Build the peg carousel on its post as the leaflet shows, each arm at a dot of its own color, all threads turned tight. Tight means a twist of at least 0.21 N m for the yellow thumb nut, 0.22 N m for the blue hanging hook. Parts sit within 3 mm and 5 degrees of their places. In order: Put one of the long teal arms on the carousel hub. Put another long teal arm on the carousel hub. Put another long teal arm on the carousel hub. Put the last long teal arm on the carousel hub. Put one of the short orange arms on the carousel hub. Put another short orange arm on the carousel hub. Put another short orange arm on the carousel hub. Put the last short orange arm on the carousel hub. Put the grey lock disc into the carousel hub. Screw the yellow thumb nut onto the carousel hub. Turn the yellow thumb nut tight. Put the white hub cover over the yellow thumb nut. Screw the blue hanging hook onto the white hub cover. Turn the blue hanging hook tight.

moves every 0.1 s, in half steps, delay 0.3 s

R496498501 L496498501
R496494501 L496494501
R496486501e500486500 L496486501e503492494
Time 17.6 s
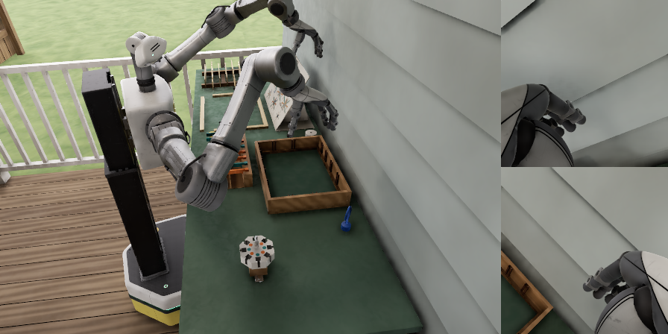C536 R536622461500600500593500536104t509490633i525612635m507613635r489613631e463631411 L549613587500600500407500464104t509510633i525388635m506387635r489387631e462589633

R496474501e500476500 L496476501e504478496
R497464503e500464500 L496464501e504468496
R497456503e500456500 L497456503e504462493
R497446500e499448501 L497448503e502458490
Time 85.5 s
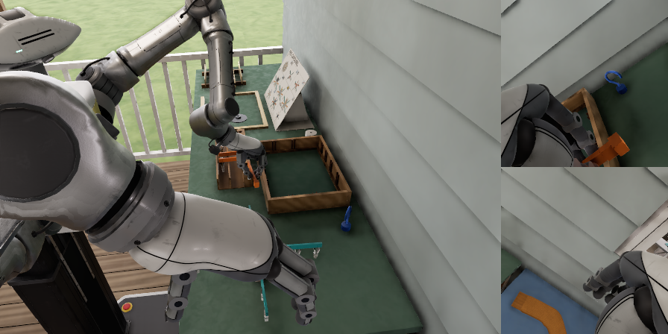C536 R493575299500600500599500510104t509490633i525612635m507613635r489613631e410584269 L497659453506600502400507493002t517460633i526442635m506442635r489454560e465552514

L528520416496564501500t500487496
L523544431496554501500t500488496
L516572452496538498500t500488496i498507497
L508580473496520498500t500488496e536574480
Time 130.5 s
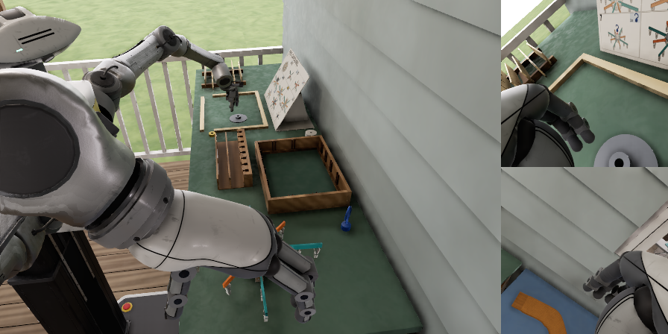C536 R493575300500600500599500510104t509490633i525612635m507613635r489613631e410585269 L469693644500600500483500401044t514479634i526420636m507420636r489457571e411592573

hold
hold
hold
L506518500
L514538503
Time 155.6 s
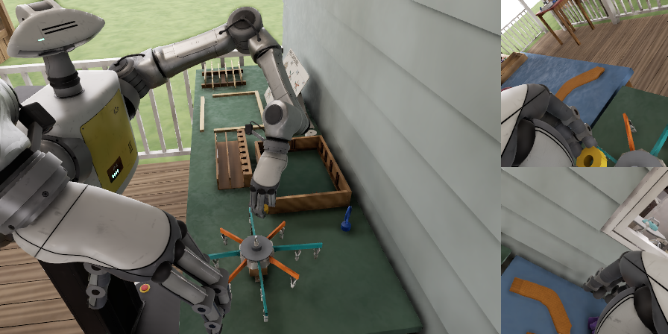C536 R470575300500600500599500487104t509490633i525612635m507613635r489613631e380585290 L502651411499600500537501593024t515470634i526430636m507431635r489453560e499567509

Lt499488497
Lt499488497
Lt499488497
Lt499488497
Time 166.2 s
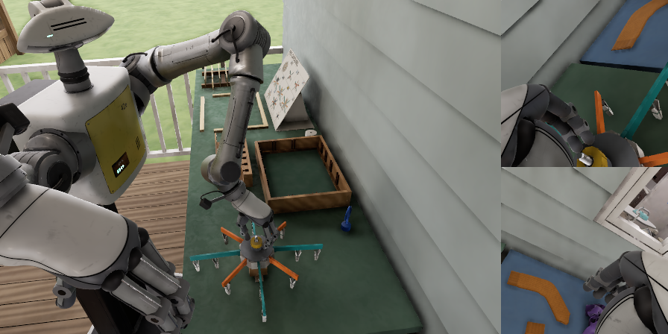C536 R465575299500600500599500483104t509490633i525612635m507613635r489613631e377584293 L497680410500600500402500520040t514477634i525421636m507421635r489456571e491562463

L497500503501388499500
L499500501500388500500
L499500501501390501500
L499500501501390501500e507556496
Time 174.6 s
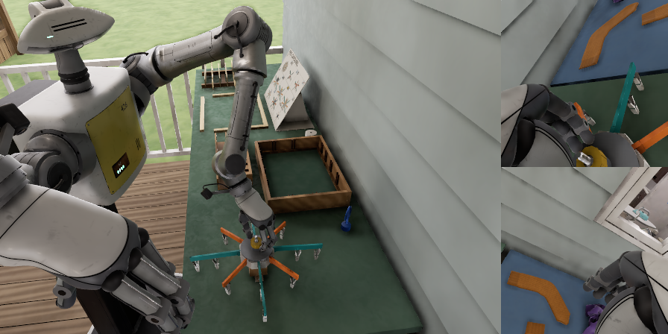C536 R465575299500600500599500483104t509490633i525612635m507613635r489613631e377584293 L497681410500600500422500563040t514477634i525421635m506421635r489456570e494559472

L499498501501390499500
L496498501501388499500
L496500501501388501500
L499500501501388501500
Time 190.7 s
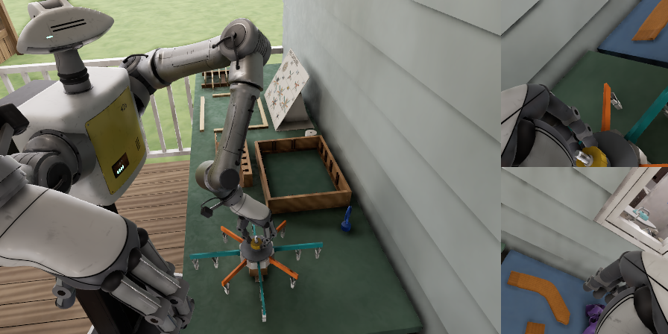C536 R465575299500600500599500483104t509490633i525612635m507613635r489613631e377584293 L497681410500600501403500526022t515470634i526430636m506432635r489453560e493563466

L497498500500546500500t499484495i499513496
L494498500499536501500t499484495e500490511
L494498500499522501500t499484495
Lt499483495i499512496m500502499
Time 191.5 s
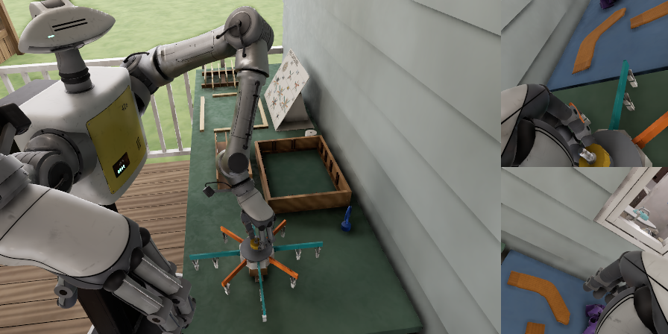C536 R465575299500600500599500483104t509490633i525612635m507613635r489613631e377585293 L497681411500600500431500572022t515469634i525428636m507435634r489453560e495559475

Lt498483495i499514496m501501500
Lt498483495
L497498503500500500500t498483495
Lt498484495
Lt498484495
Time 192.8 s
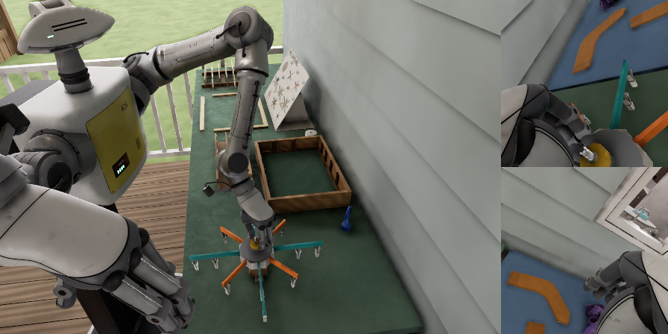C536 R465575299500600500599500483104t509490633i525612635m507613635r489613631e377585293 L497681411501600500432500573023t515471634i525427636m507435634r489453560e495559475

Lt499504500i500496500m500493501
Lt499509500i500492499m500485500r500502505
Lt498510500i500491499m500481500
Lt498511500i500490500m500485500r500501506
Lt498510500i500490500m500490500r500501506
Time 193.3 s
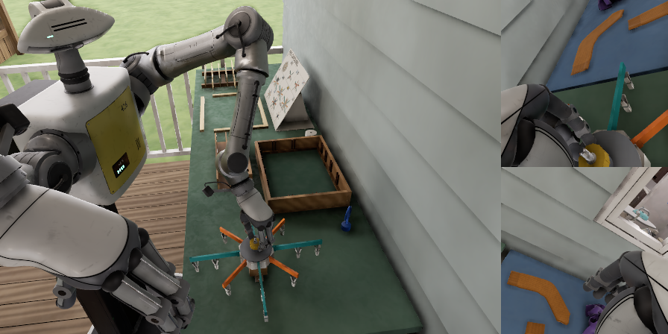C536 R465575299500600500599500483104t509490633i525612635m507613635r489613631e377585293 L497681410501600500432500573028t515472634i526425636m507431635r489453560e495559475

Lt499508500
Lt499504500m500497501r500501503
hold
hold
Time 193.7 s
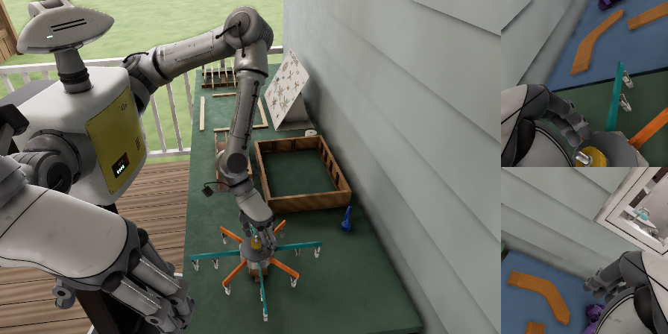C536 R465575299500600500599500483104t509490633i525612635m507613635r489613631e377584293 L496681410500600500432500573058t513486634i526412635m507411635r489455568e495559475

hold
Lr500500501
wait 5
L497490503
L497474503
L500456508
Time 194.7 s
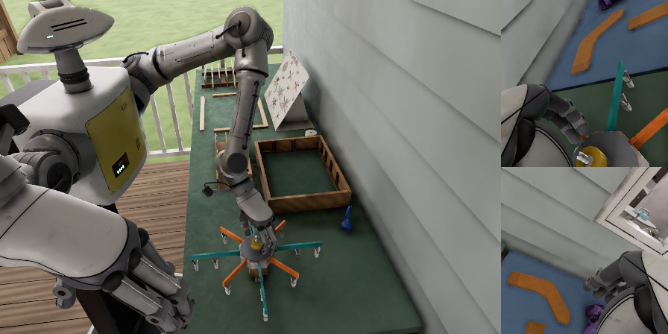C536 R465575299500600500599500483104t509490633i525612635m507613635r489613631e377584293 L497681410500600500432500573066t512490634i526409635m507408636r489456572e495559475

L505438517500498500500
L514442544500492500500
L527462584501486501500e494460566
L537482610501482501500e503476585
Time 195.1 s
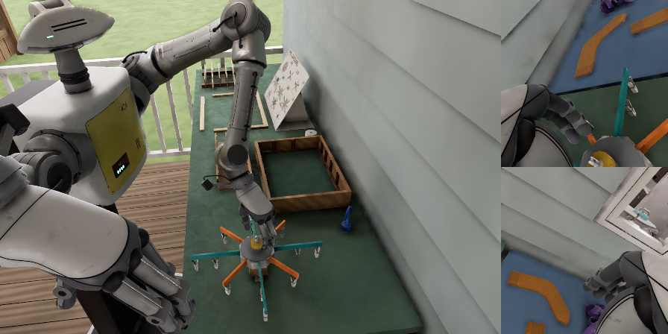C536 R465575299500600500599500483104t509490633i525612635m507613635r489613631e377584293 L497674411501600500431500573066t512490634i526409635m507408636r489456572e493554476

L542492617500480500500e504490592
L539498617500478500500e501496592
L537500616500478500500e501504603
L539500614500478500500e499518622
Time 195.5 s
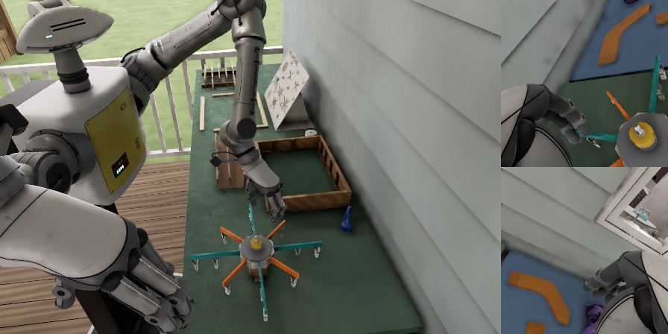C536 R465575299500600500599500483104t509490633i525612635m507613635r489613631e377584293 L505667433500600500422500563066t512490634i526409635m507408636r489456572e492544497

L539500617503480500500e493534641
L540500619503480500500e480538642
L540500619500478500500e468534626
L539500614500478500500e460532615
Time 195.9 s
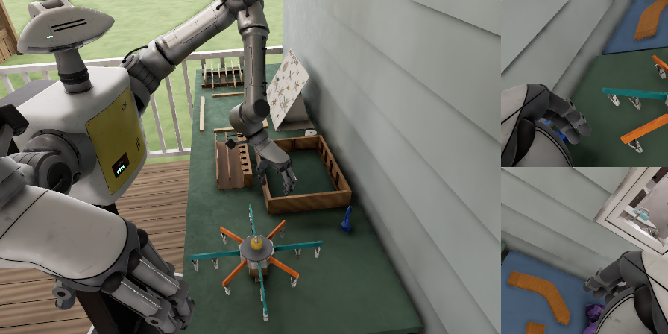C536 R465575299500600501599500483104t509490633i525612635m507613635r489613631e377585293 L512667455500600499414500551066t512490634i526409635m507408636r489456572e491546517

L539498614500480500500e453534607
L539498614500480500500e446538603
L540498616501478499500e445536590
L540500616501478499500e445534576
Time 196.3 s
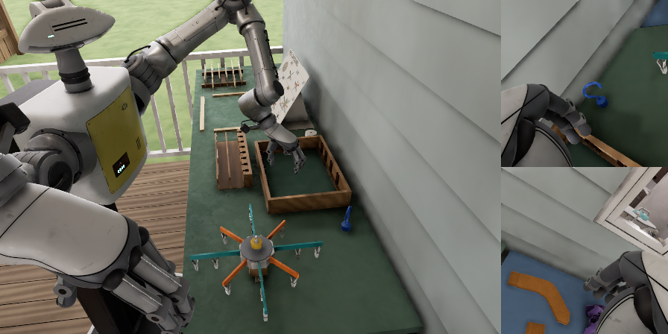C536 R465575299500600501599500483104t509490633i525612635m507613635r489613631e377585293 L523667484500600500406500535066t512490634i526409635m507408636r489456572e481556553

L540500616500480500500e447528563
L540500616500480500500e452522551
L540498613500478500500e456524544
L539498614500478500500e464520534
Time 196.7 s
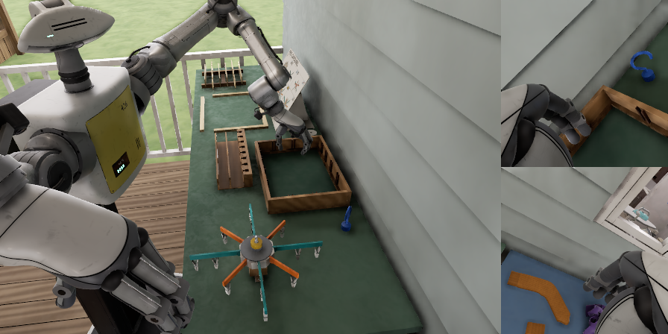C536 R465575299500600500599500483104t509490633i525612635m507613635r489613631e377585293 L532667509500600500402500519066t512490634i526409635m507408636r489456572e468563571

L540498616501480499500
L540498616501480499500e475520523
L539500614499478499500
L539498614499478499500
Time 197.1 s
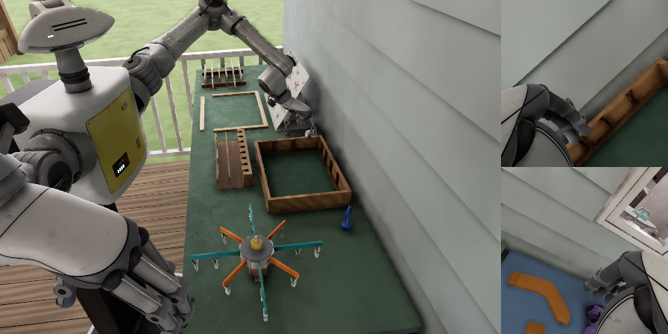C536 R465575299500600500599500483104t509490633i525612635m507613635r489613631e377585293 L540667531499600500400499505066t512490634i526409635m507408636r489456572e461566578

L539498614501478499500
L539500614501478499500
L540502613501480499500
L538520607501480499500
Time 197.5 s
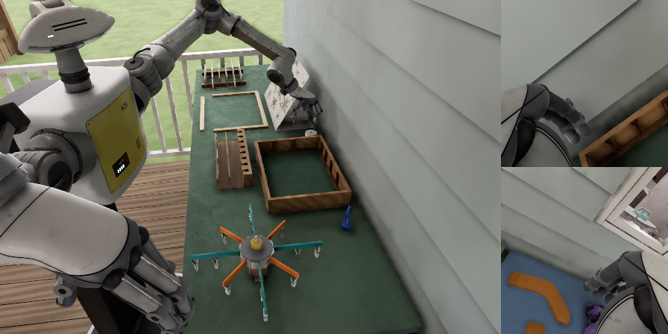C536 R465575299500600500599500483104t509490633i525612635m507613635r489613631e377585293 L549667557499600500401499489066t512490634i526409635m507408636r489456572e456570583

L534548594500478497500
L523572569500482497500
L512590536503488497500e546546479
L502584511503494497500
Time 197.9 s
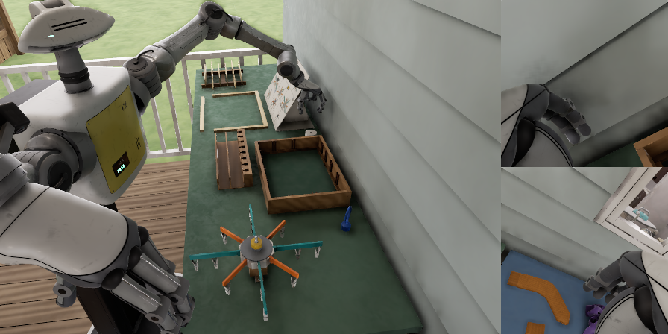C536 R465575299500600500599500483104t509490633i525612635m507613635r489613631e377585293 L558672584499600499404499471066t512490634i526408635m507408636r489456572e459579583

L499562499
L497536494
L497514497
hold
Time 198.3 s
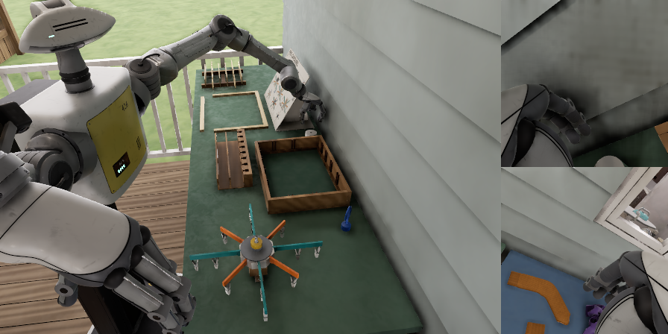C536 R465575300500600500599500483104t509490633i525612635m507613635r489613631e377585293 L560688589499600500406499466066t512490634i526408635m507408636r489456572e465586580

hold
hold
hold
hold
L497498494
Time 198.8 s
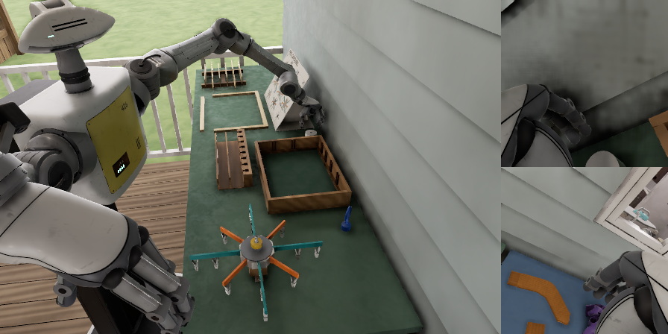C536 R465575299500600500599500483104t509490633i525612635m507613635r489613631e377585293 L560691589500600500406500466066t512490634i526408635m507408636r489456572e467589580

hold
hold
hold
L500516508
L502536514500498500500
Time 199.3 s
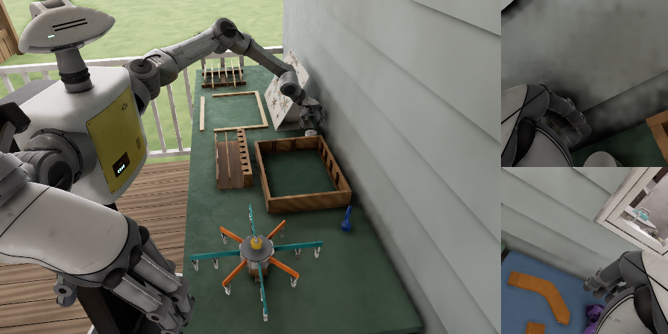C536 R465575299500600500599500483104t509490633i525612635m507613635r489613631e377585293 L560691588500600500406500466066t512490634i526408635m507408636r489456572e467589579

L502546514
L501546507
L500538503
L500528500
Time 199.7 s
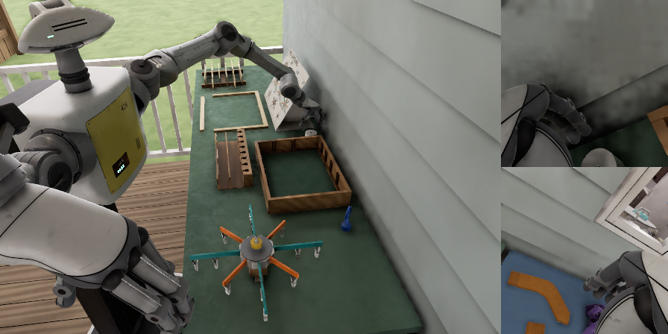C536 R465575299500600500599500483104t509490633i525612635m507613635r489613631e377585293 L560695589499600500406500466066t512490634i526408635m507408636r489456572e468593579

L499514499
hold
hold
hold
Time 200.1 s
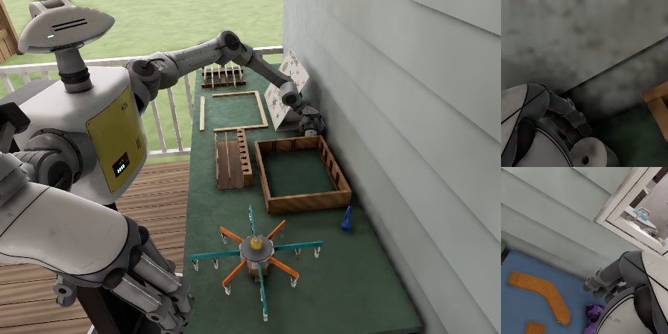C536 R465575299500600500599500483104t509490633i525612635m507613635r489613631e377585293 L561704590500600500406500465065t512490634i526408635m507408636r489456572e470600578

hold
L499498501t501496500i500504500m500504499
Lt501495500i500506500m500505499
Lt501495500m500505500
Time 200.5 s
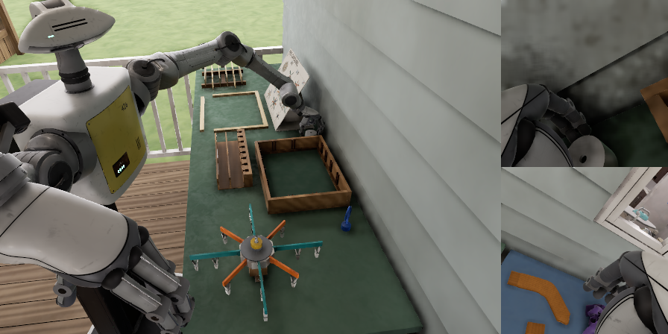C536 R465575299500600500599500483104t509490633i525612635m507613635r489613631e377585293 L561705590500600500406500465065t512490634i526408635m507408636r489456572e470600578

Lt501496500i500505500m500505500
Lt501496500i500505500m500505500
Lt501496500i500505500m500505500
Lt501496500i500504500m500504500
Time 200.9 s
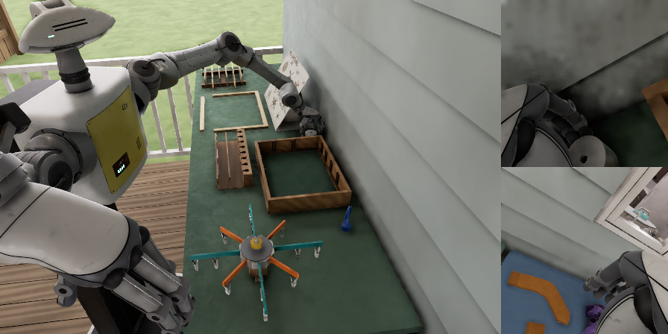C536 R465575299500600500599500483104t509490633i525612635m507613635r489613631e377585293 L561705591500600500406500465055t513485634i526414635m507414635r489456572e469600578

Lt500501500i500501500m500504500
Lt500499500m500501500
Lt500494500i500502500m500501500r500500499
Lt501489499i500504500m500503499r500500497
Lt501488498i499505499m500504498
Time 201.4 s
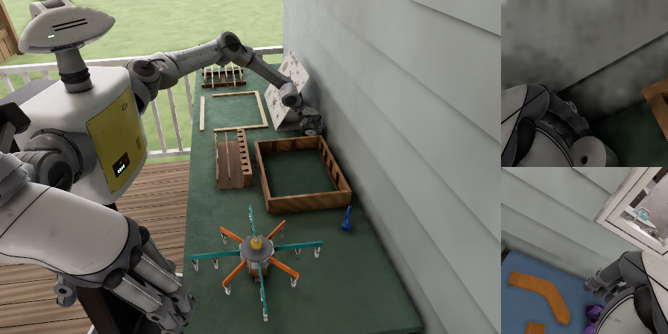C536 R465575299500600500599500483104t509490633i525612635m507613635r489613631e377585293 L561705591500600500406500465047t513483634i526419635m507420635r489456572e469600578

L499492499t500490498r500500497
L499482499t501489499i499507499m500507499r500500497
L497468500t500489498r500500497
L497456500t501489498m500506499r500500497
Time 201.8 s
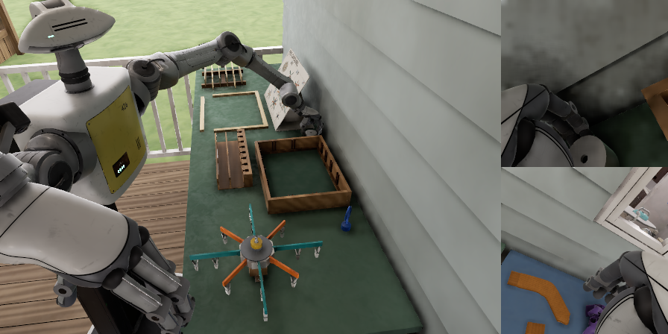C536 R465575299500600500599500483104t509490633i525612635m507613635r489613631e377585293 L561704590500600500406500465045t514480634i525419635m507419635r489456568e469600578

L499438499t501488498r500499497
L497414500t501488498r500499497e484444507
L496394496t501488499r500499497e476434509
L495382491t500488499e470438512
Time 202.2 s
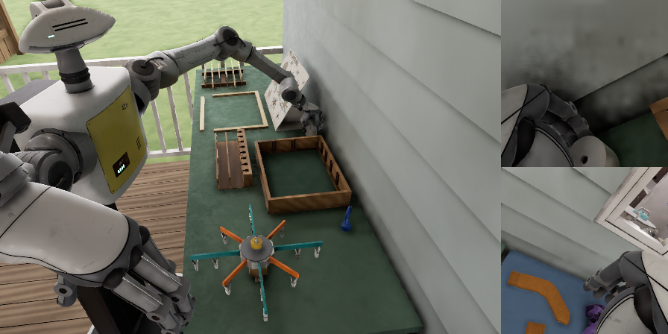C536 R465575299500600500599500483104t509490633i525612635m507613635r489613631e377585293 L561697591500600500406500465045t513481634i526420635m507420635r489456565e468596579

L487388474t500488498r500499498e467438509
L476404445t501488498e469438505
L467430418t500488498r500499499e473446501
L459460398t500488498e483458497
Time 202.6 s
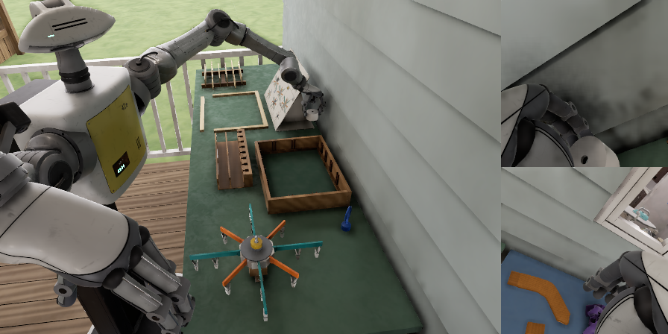C536 R465575299500600500599500483104t509490633i525612635m507613635r489613631e377585293 L560674589501600501406501465045t513481634i526420635m507420635r489455561e462582582

L455482388t500488498e496472493
L456494385t500488498e506478489
L454498384t500488498e516482485
L454498384t500488498e523484481
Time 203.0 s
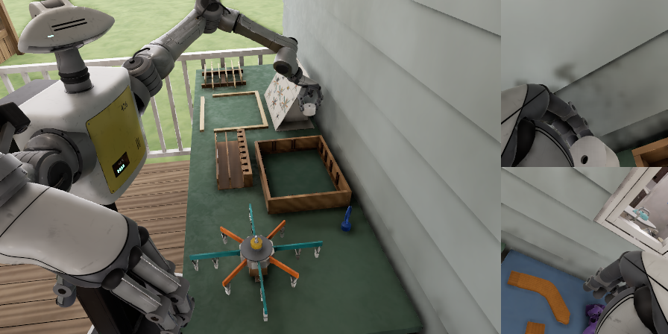C536 R465575299500600500599500483104t509490633i525612635m507613635r489613631e377585293 L552662568501600501406501465044t513481634i526420635m507420635r489454560e455568582

L454500384t500488498e532486476
L453500385t500488498e539488469
L454500387t500488498e547486462
L454500387t500488498e552486454
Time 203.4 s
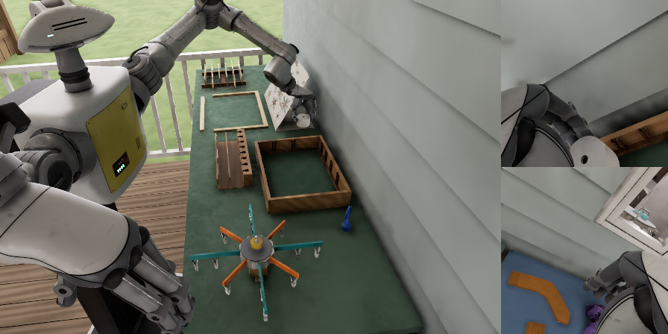C536 R465575299500600500599500483104t509490633i525612635m507613635r489613631e377585293 L544661546501600500406501465044t513481634i526420635m507420635r489454560e457566580

L454500387t500488498e560486444
L454500387t500488498
L454498387t500488498
L454500390t500488498
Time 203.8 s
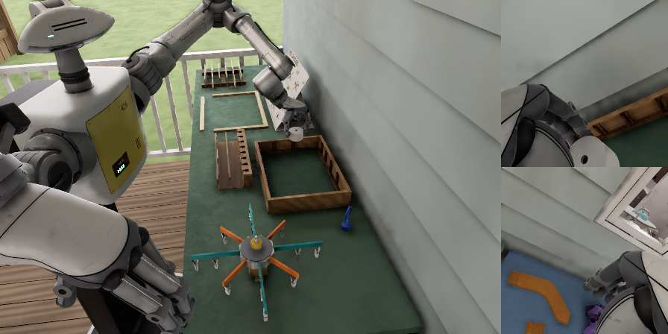C536 R465575299500600500599500483104t509490633i525612635m507613635r489613631e377585293 L534662521501600500406501465044t513481634i526420635m507420635r489454560e466563572

L454500390t500488498e567496410
L454500390t500488498e564494399
L454498390t500488498e559498393
L454498390t500488498e553504390
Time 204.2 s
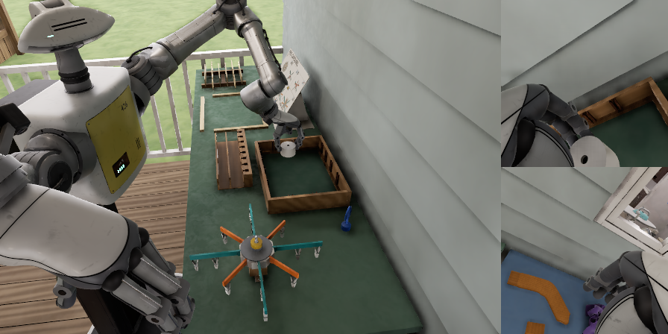C536 R465575299500600500599500483104t509490633i525612635m507613635r489613631e377585293 L524662495500600501406501465044t513481634i526420635m507420635r489454560e480561558

L455500391t500488498e546506385
L455500391t500488498e538508382
L455500391t500488498e529512382
L455498391t500488498e521514382
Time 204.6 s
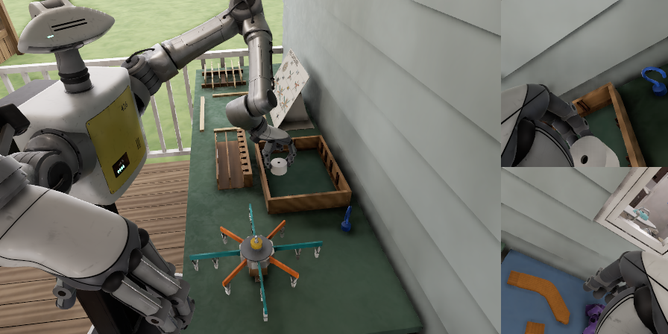C536 R465575299500600500599500483104t509490633i525612635m507613635r489613631e377585293 L514661467500600501406501465044t513481634i526420635m507420635r489454560e496560528

L454498390t500488498e512514382
L455500391t500488498e502516383
L457504398t500488498
L459510407t500488498
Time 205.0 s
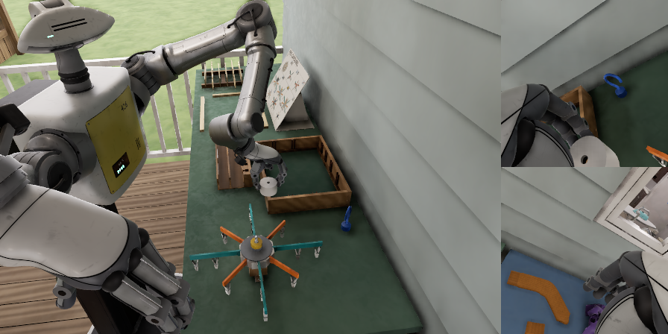C536 R465575299500600500599500483104t509490633i525612635m507613635r489613631e377585293 L505661445500600501406500465044t513481634i526420635m507420635r489454560e500562508

L470518430t500488498
L481526460t500488498
L492522483t500488498
L497508497t500488498
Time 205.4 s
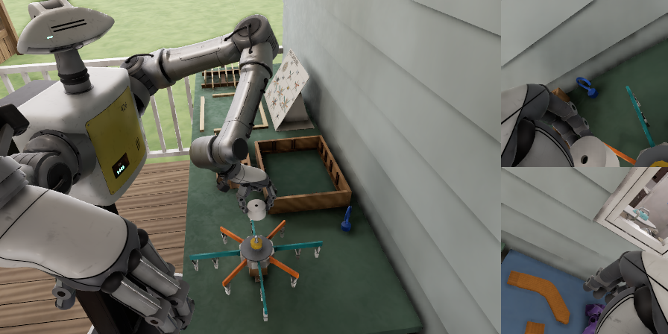C536 R465575299500600500599500483104t509490633i525612635m507613635r489613631e377584293 L496663423500600501406500465044t513481634i526420635m507420635r489454560e499566483

L497500503t500488498
Lt500488498
Lt500488498
Lt500488498i500506499
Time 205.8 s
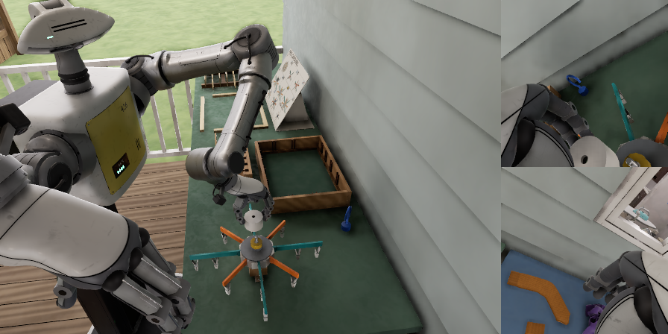C536 R465575299500600500599500483104t509490633i525612635m507613635r489613631e377584293 L495667419500600500406500465044t513481634i526420635m507420635r489454560e499570476

Lt500488498
L500498506t500488498
L498498507t500488498
Lt500488498
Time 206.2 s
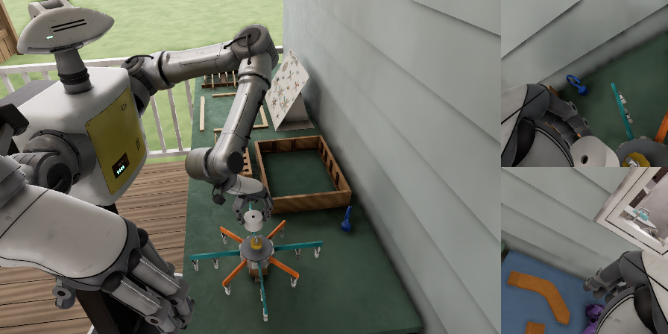C536 R465575299500600500599500483104t509490633i525612635m507613635r489613631e377585293 L495667419500600500406500465044t513481634i526420635m507420635r489454560e499570476

Lt500488498
Lt500488498
L499498499t500488498
L502500484t500488498
L504504469t500488498
